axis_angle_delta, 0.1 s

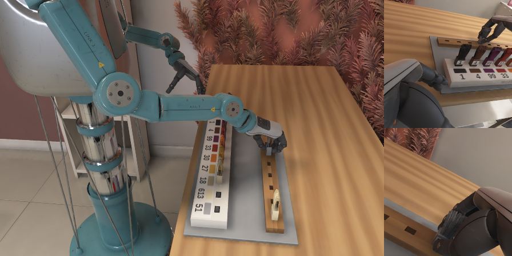R 555 -210 49, 17 29 -94, 97 -22 11, 12, tips 15 33 124, 21 60 126, 4 61 125. L 316 66 98, -27 -75 -60, -95 13 27, 96, tips 15 12 123, 21 -106 124, 4 -106 125. Base. Camera 309 -988 620, 2 85 -53, 100 -5 -3

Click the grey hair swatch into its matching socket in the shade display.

right position: -0.2 0.0 1.6; gripper: 0.0; thumb: 0.2 2.1 -0.8; index: -0.1 -1.3 -0.6; middle: 0.0 -0.6 -0.3
left position: 0.0 0.0 0.0
base: 0.0 0.0 0.0
